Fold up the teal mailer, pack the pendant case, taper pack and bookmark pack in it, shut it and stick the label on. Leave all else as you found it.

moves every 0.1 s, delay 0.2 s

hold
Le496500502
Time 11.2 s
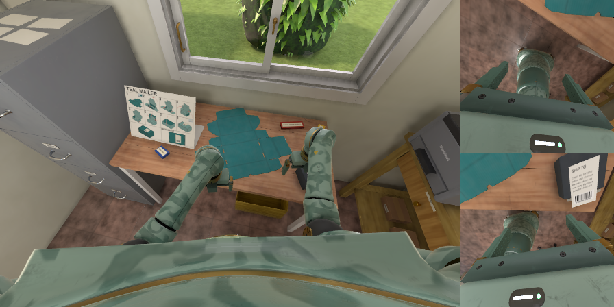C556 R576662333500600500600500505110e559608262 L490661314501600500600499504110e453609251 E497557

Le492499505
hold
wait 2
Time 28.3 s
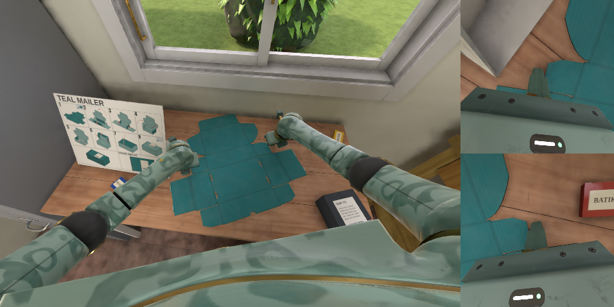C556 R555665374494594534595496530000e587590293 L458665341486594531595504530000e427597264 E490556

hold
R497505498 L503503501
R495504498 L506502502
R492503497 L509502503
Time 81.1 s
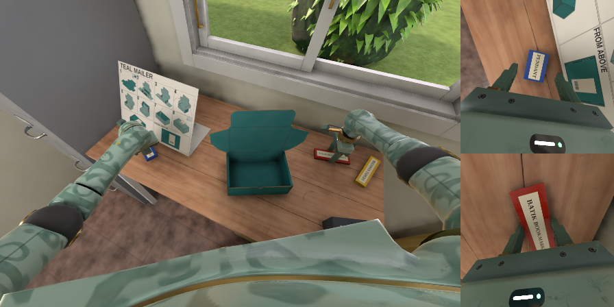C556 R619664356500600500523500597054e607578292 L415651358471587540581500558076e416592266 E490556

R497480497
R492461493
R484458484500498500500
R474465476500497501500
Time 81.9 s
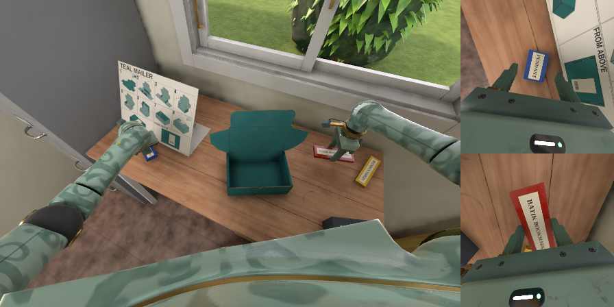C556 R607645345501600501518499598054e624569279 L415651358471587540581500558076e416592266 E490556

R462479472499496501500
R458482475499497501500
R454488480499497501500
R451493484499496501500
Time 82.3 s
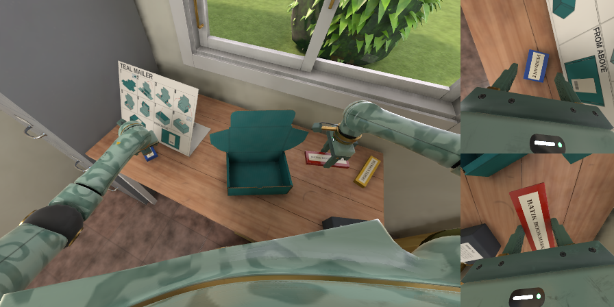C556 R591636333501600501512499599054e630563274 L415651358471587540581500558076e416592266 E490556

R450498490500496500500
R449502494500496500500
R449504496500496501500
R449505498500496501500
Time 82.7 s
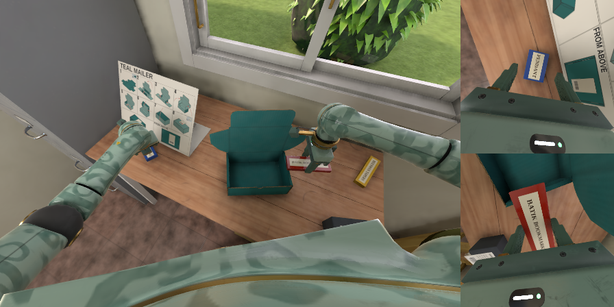C556 R571634327501600500507500600054e625568278 L415651358471587540581500558076e416592266 E490556

R449506499500496500500
R449506500500496500500
R450509502500497500500
R455510504500497500500
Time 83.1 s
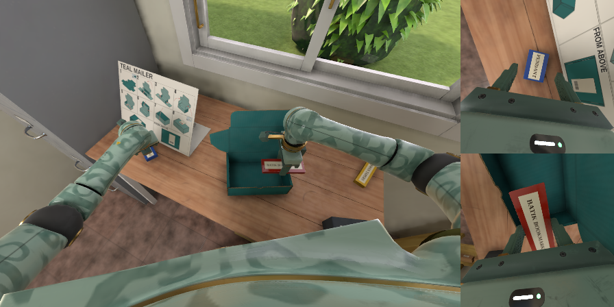C556 R549636327500600500501500600054e612577287 L415651358471587540581500558076e416592266 E490556

R472507503
R490502501500499501500
hold
hold
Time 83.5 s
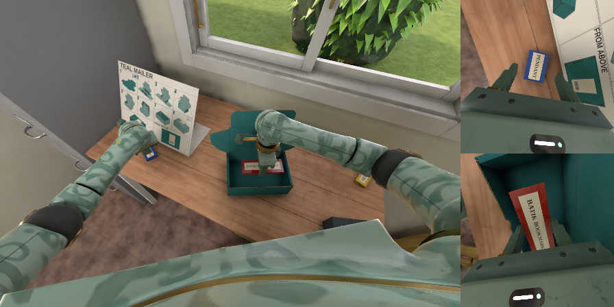C556 R533640328501600500497500600054e597583294 L415651358471587540581500558076e417592266 E490556

hold
hold
R497513499 L496509504501501500500
R495526498 L493518507501502500500
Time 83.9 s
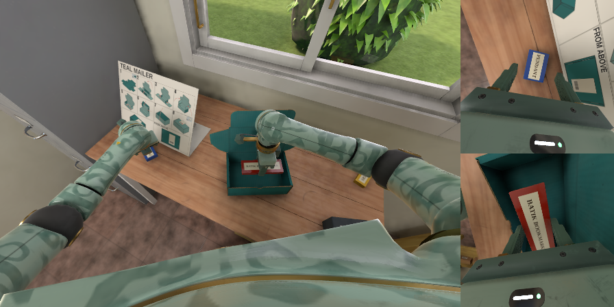C556 R533640328500600500497500600054e597583294 L415651358471587540581500558076e416592266 E490556

R495532498 L495523506
R498533499 L498522503500501500488
R500534499 L500517500
R501532499 L501510499
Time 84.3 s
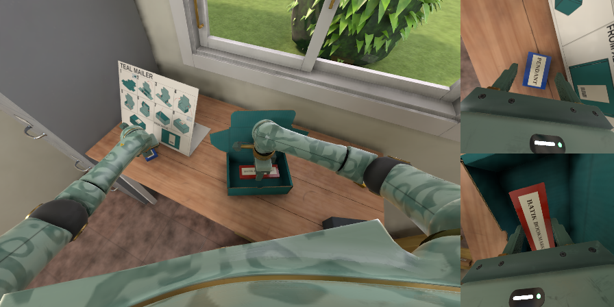C556 R532651328500600499497501600054e594587292 L413659360471587541582500557075e419591268 E490556

R500523499
R500514499
R500506499
R500503500
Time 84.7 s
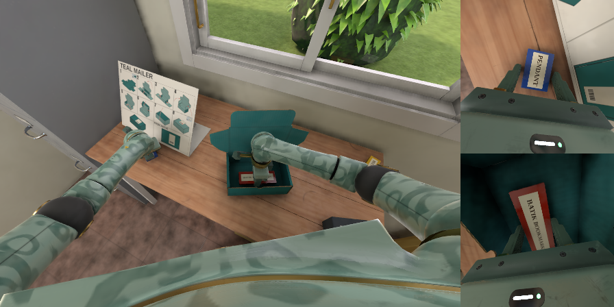C556 R532663328500600500497500600054e591592289 L413663360472586541583500556064e421591270 E490556

hold
hold
R500500499500500500517 L499500500500500500485
hold
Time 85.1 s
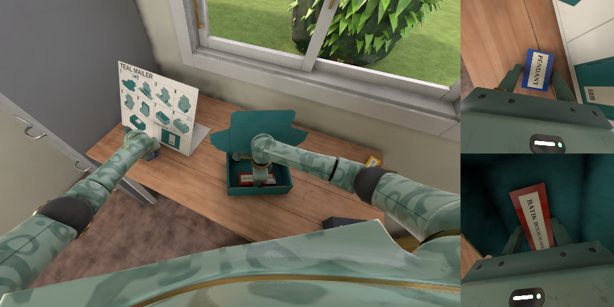C556 R532664328500600500497500600054e590592288 L413663360472586541583500556064e421591270 E490556

L500500500
R500499500
hold
L500500499500500500497
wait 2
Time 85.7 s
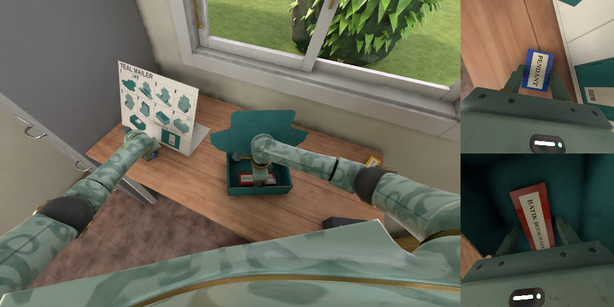C556 R532664327500600500497500600071e590592288 L413663360471586541583500556051e421591270 E490556

R500476500 L506480497e488501492
R502453500 L514461493500503500500
R510446500 L526459485500510499500
R520452500500499500495 L538468479500517499500
R535466501500494500500 L545475476500520500500
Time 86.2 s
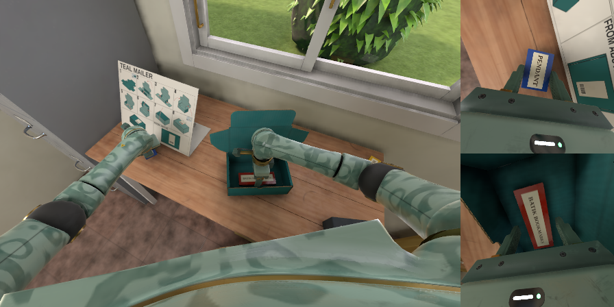C556 R532654327500600500497500600071e593589290 L416655359472587542583500555051e417591266 E490556

R548480501500488499500 L547479475500520500500
R555491501499485500500 L548481474500521500500
R557497501499485500500 L548481473500521500500e494502489
R556500501500485500500 L547481473499521500500
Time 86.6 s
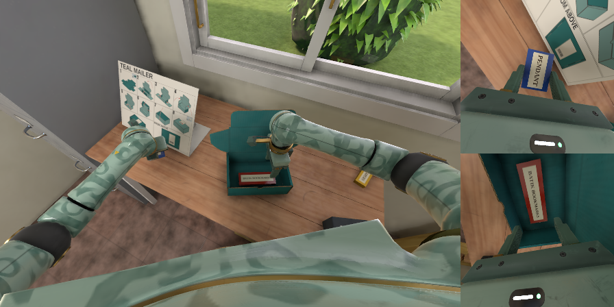C556 R546639328500600501488499599066e607580289 L433644349485586548595500531051e411595257 E490556

R556500501500485500500 L548480473499521500500
R556502503500485499500 L548481473500521500500
R556504506500484499500 L548481472500521500500
R552510512500484500500 L548480472500521499500
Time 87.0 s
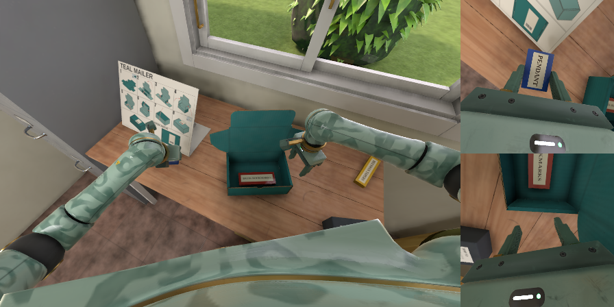C556 R570639328500600500466500594066e622571280 L453636338499587550600500501051e410597253 E490556

R549515518500485500500 L548480473499521499500
R548516522501485500500 L548481473499521500500
R548516523501485500500 L548481472500521500500
R549514522501486500500 L549481472500521499500
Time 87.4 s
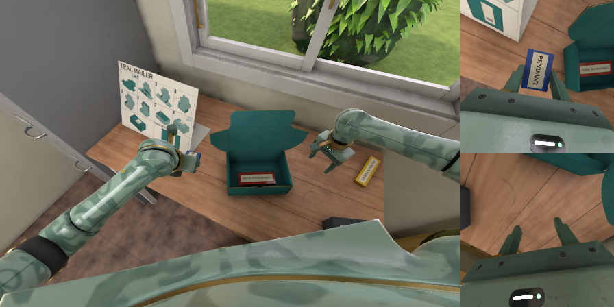C556 R592643333500600500446500584066e628566275 L473628326514587548596500471051e412598253 E490556

R549513521500489499500 L549482474500520499500
R550512522500494499500 L551485476500520500500
R546512521 L552487477500521500500
R529507512 L552489479499521500500
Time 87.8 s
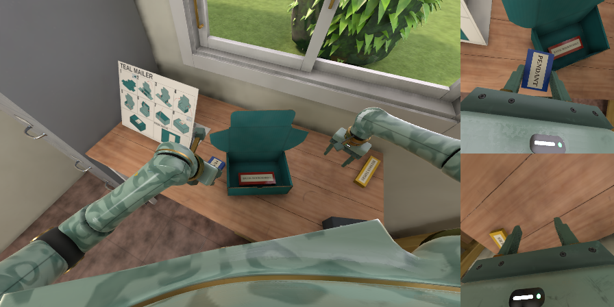C556 R614649343500600500430500572066e626568277 L494620314528587542583500444051e420599258 E490556

R509502504 L553491481499520500500
L553495485500520499500
L551501491500521499500
L540514507500520499500
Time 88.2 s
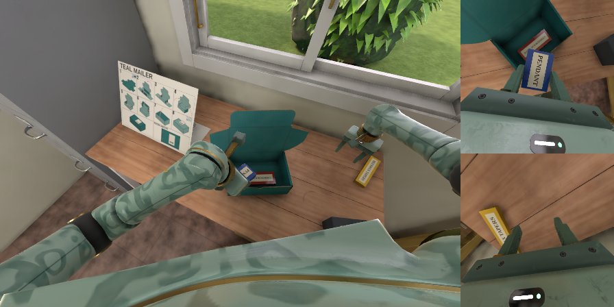C556 R627652348500600500429500571066e622570281 L516616305539587531562500421051e433598265 E490556

L525527523500520499500
L508534533500520499500
L496536537500520499500
L490536539500520499500
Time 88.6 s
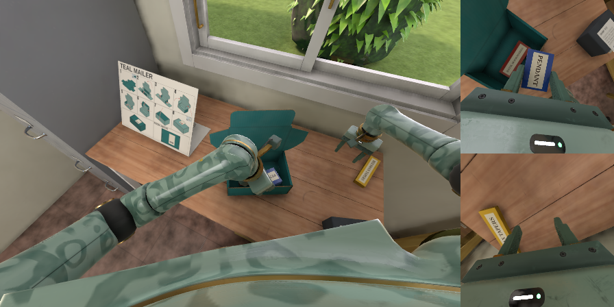C556 R627653348500600500429500571066e622570281 L534621307546587517535500406051e444595271 E490556

L490533537500519499500
L492520523501511499500
L496507509
L497501502501500500500
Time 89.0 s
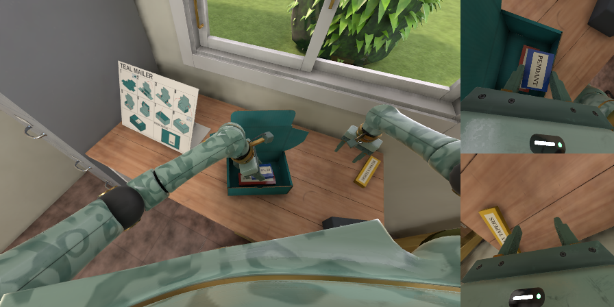C556 R627652348500600500429500571066e622570281 L532636323550587502506499400051e448590276 E490556

hold
hold
hold
hold
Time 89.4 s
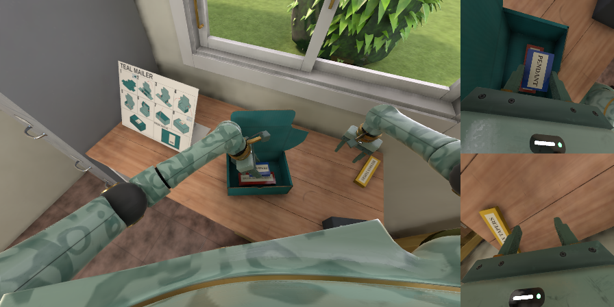C556 R627652348500600500429500571066e622570281 L531638325550586501502500400051e449589277 E490556

R500499499
R500499499
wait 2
L500517501
L500535503
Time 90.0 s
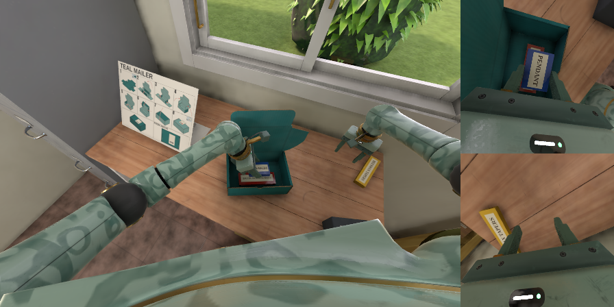C556 R627652348500600500429500571066e622570281 L531638325550586501502500400051e449590277 E490556

L500542502
L500539501
L500528499
L499516499
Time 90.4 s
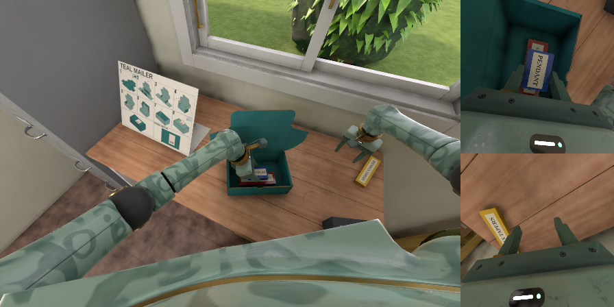C556 R627652348500600500429500571066e622570281 L531650326550587501502500400051e453591275 E490556

L499507500
L500504500500500501517
hold
L500501500500500500500
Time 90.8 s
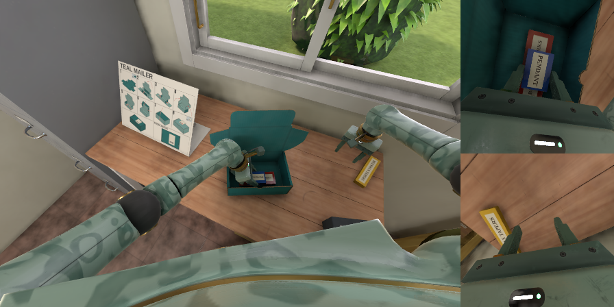C556 R627652348500600500429500571066e622570281 L531659326550586501502500400051e457592274 E490556

hold
hold
L500500499
hold
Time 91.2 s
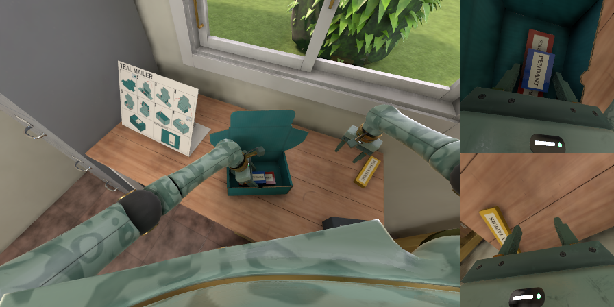C556 R627652348500600500429500571066e622570281 L531659326550587501502500400068e457591274 E490556

hold
hold
L500478500
L499458500
L493451499
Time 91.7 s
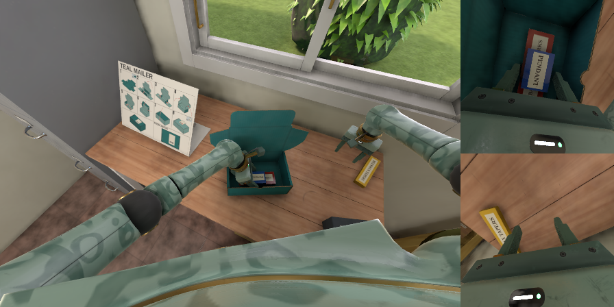C556 R627652348500600500429500571066e622570281 L531659326550587501502500400068e457592274 E490556

L485454498500500501476
L472461496499500503500
L461470495499501505500
L455478495498501506500
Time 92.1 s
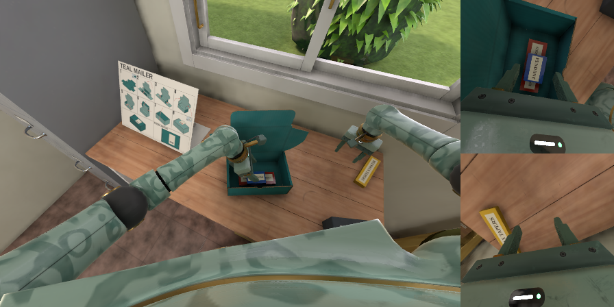C556 R627652348500600500429500571066e622570281 L528641326549587502503501400056e447591276 E490556

L451482497498501506500
L450486503498501506500
L450488509499500506500
L452488513499500506500
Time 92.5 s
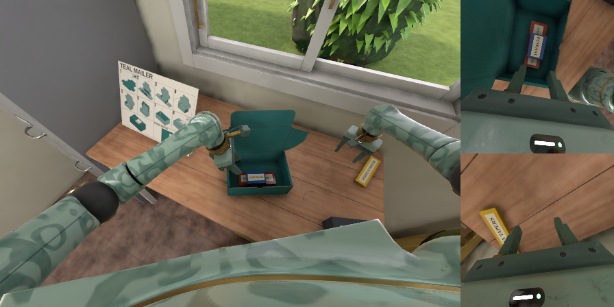C556 R627652348500600500429500571066e622570281 L510631324543590500502499400044e432588277 E490556

L451487515498501506500
L452487514498501506500
L456488512499500504500
L472492507500500502500
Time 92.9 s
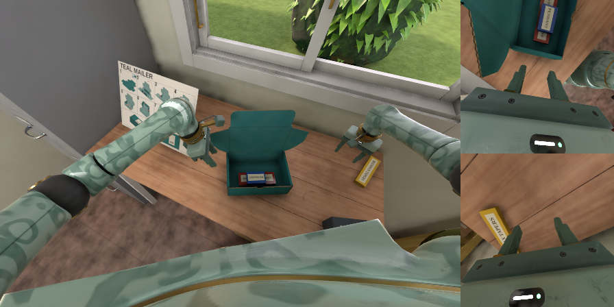C556 R627652348500600500429500571066e622570281 L490625329535594498501498400044e420581279 E490556

hold
hold
hold
hold
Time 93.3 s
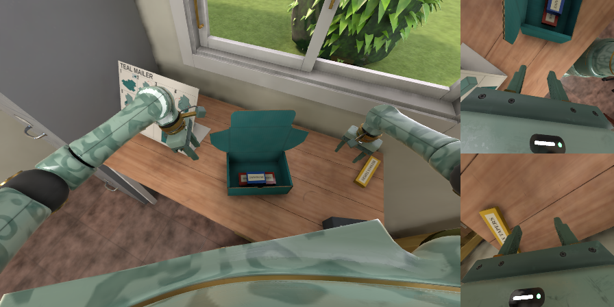C556 R627652348500600500429500571066e622570281 L477622333531595498501497400044e414577279 E490556

B497496500
B493489500
L501499499 B488481501
B483474501
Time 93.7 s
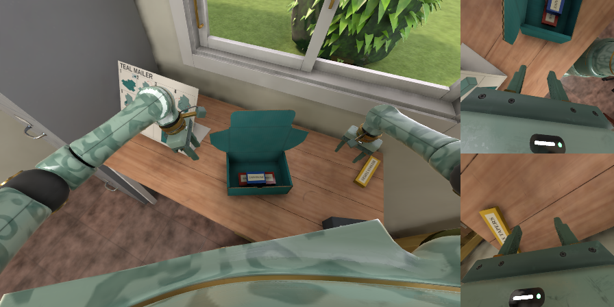C556 R627652348500600500429500571066e623570281 L478622332531595498501497400044e414577278 E490556

B480469501
B479468501
B480469501
B481471501
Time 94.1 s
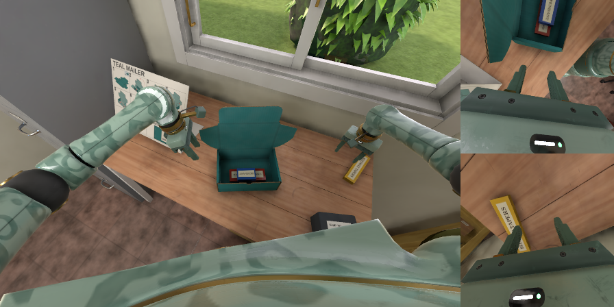C556 R627652348500600500429500571066e622570281 L477622333531595498501497400044e414577279 E490556

B484475501
B488482501
B494490500
hold
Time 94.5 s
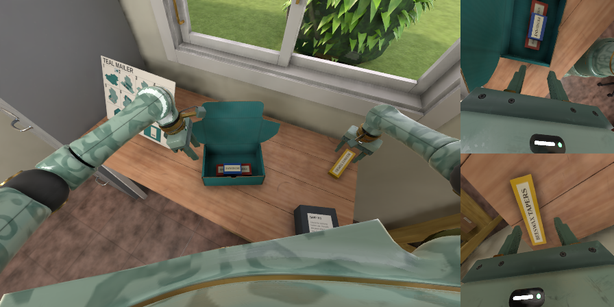C556 R626652348500600500429500571066e622570281 L477622333531595498501497400044e413577279 E490556

hold
hold
hold
hold
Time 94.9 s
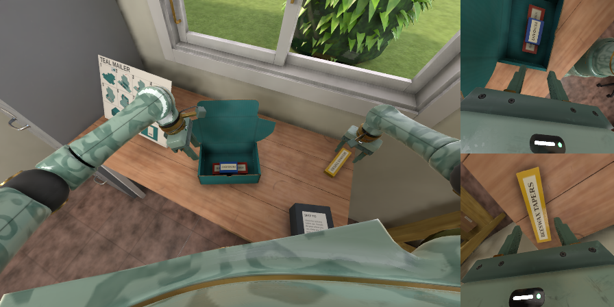C556 R627652348500600500429500571066e622570281 L477622333531595498501497400044e414577278 E490556

hold
hold
L488492508
L478484516
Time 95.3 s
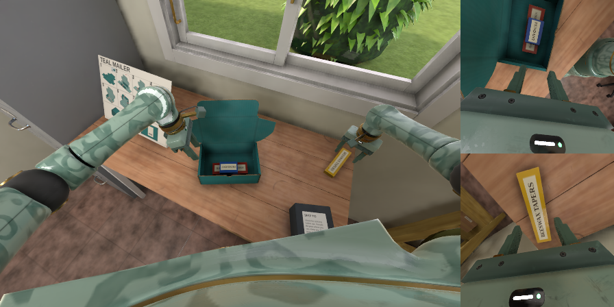C556 R627652348500600500429500571066e622570281 L477622333531595498501497400044e413577279 E490556

L473481519
L474483518
L484488511
hold
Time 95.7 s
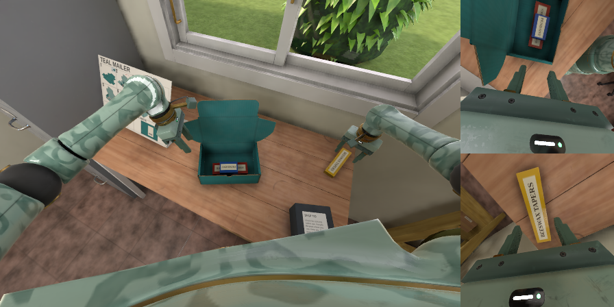C556 R627652348500600500429500571066e622570281 L470617338531595498501497400044e411573280 E490556

hold
hold
R494509498
R490518497500501500500
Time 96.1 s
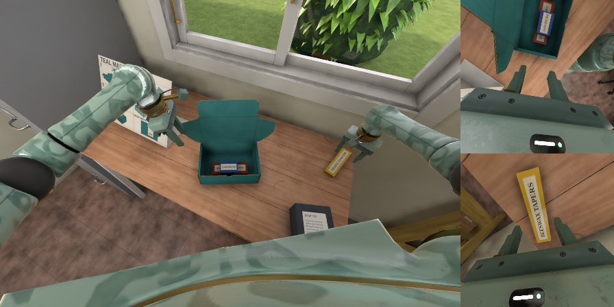C556 R627652348500600500429500571066e622570281 L466614341531595498501497400044e410571281 E490556

R492524497
R496524498500501500488
R498518499
R500510500
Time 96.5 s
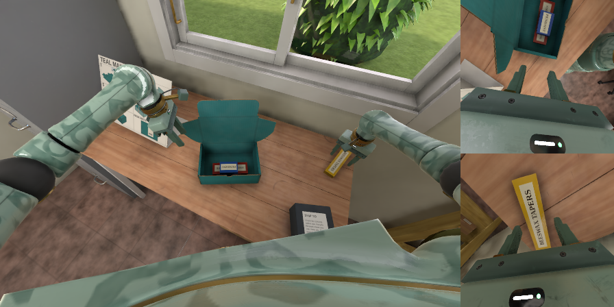C556 R624659347500600500430500571066e619574282 L466614341531595498501497400044e410571281 E490556

hold
hold
hold
R500500499500500500485
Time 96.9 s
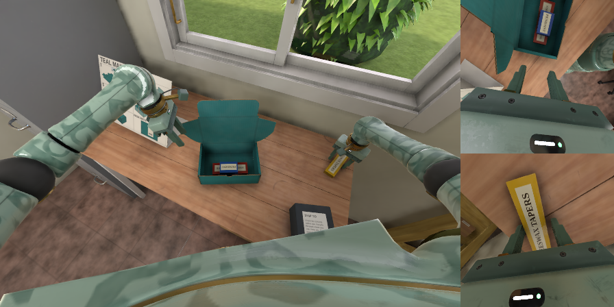C556 R624664347500600500430500572054e616577283 L466614341531595498501497400044e410571281 E490556

hold
R500500500
R500500500
hold
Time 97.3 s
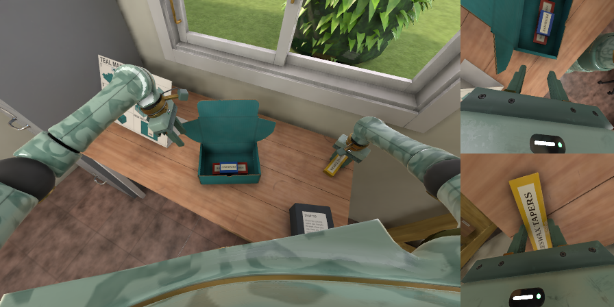C556 R624664347500600500430500572041e616577283 L466614341531595498501497400044e410571281 E490556

hold
R493480499
R484463498
R469463495500501500500 L499499499
R455475493500503500500
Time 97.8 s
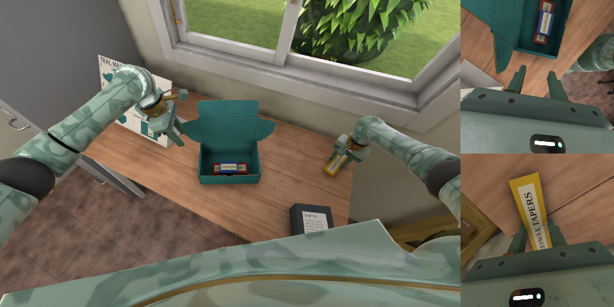C556 R622662347500600500430500572042e618575282 L466614341531595498501497400044e410571281 E490556

R448484493500506500500
R447487493500509501500
R446488493500511501500
R445487493499511500500
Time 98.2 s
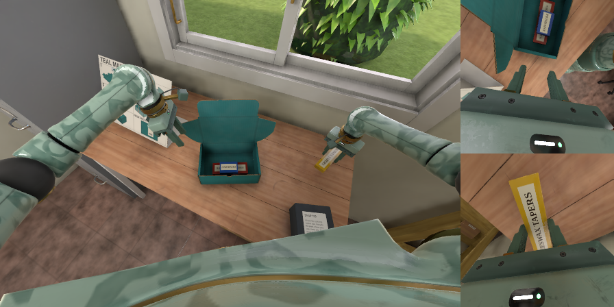C556 R606650345501600500434500575042e623571279 L466614341531595498501497400044e410571281 E490556

R446486493499511500500
R447485494500511501500
R447486495500511501500
R447488496500511500500
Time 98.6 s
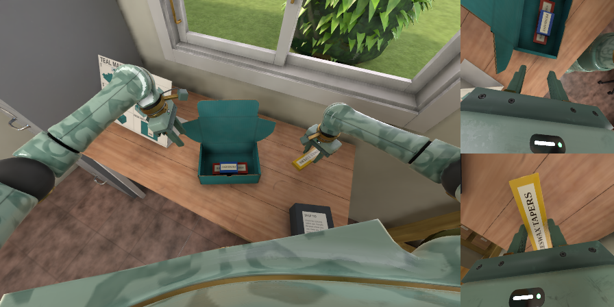C556 R583645342501600500447500585042e620573282 L466614341531595498501497400044e410571281 E490556

R446491497499511500500
R446494497499511500500
R446497498500511500500
R446499499500510501500
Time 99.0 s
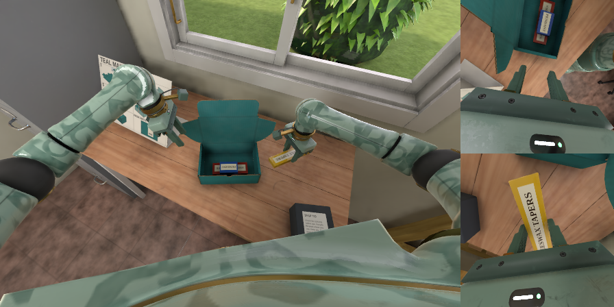C556 R560640341500600500461500592042e610576290 L466614341531595498501497400044e410571281 E490556

R445499499500510501500
R445499499500511500500
R445499499500511500500
R445499499500511500500
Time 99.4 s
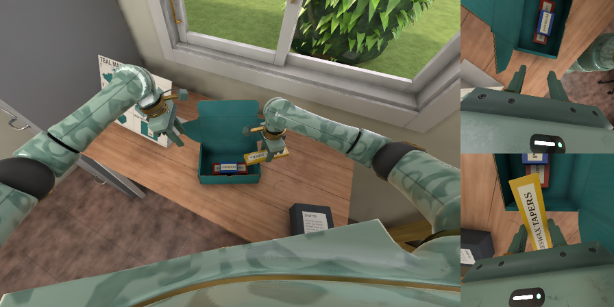C556 R537640340500600500476500597042e595581298 L466614341531595498501497400044e410571281 E490556

R446500499500511500500
R450499498501510501500
R469499499501506501500
R489499499
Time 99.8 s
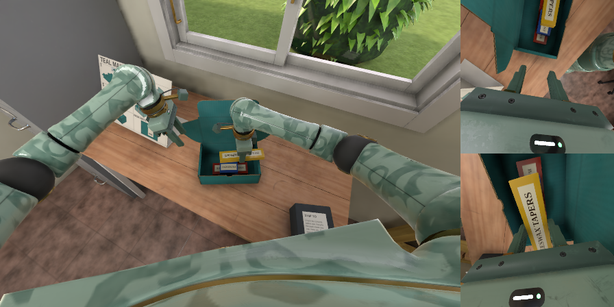C556 R513640340501600499493501600042e575582303 L466614341531595498501497400044e410571281 E490556

hold
hold
hold
hold
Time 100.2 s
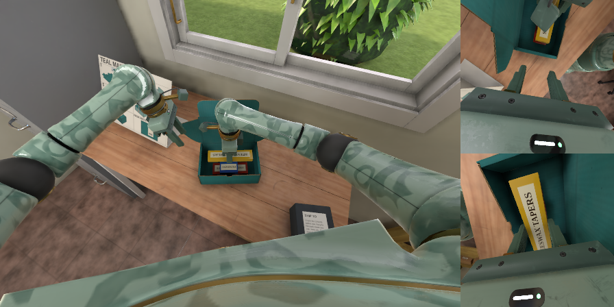C556 R505640340500600500498500600042e568582304 L466614341531595498501497400044e410571281 E490556

R499512499
R497526499
R497532498
R498530499
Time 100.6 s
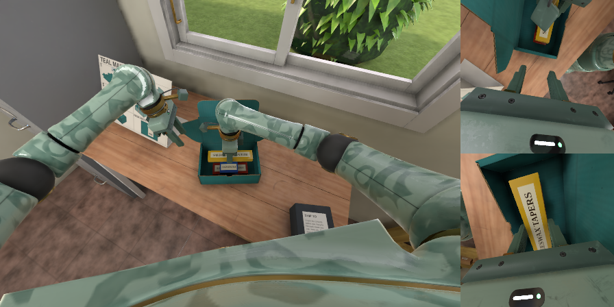C556 R505641340500600500498500600042e568583304 L466614341531595498501497400044e410571281 E490556

R500522499
R501513499
R501506500
R500503499500500500517
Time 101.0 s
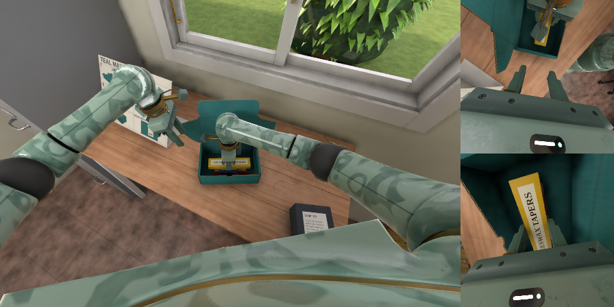C556 R504654340500600500498500600042e564587300 L466614341531595498501497400044e410571281 E490556

hold
R500500500
R500500500
hold
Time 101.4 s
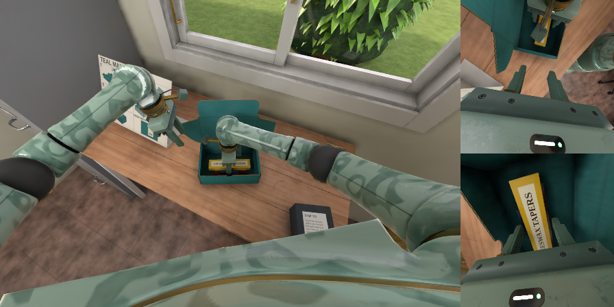C556 R504656340500600500498500600059e563587300 L466614341531595498501497400044e410571281 E490556

hold
R501478499 L491486511
R504458499500500500486 L481475522
R515454500 L475477531
R527462498 L477489534
